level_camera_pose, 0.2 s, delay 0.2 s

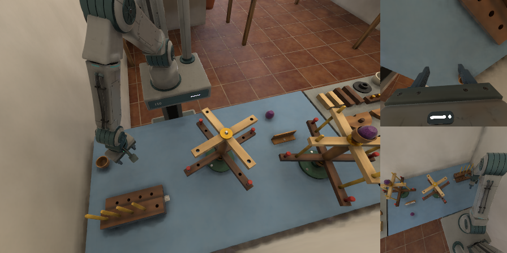R -315 685 295, -14 98 10, -56 0 -83, 72. Base. Camera 799, -4 84 54, 100 5 0
R421671324486598510444500417072 B500500500

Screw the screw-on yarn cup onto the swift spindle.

R397679323497600501448499415072
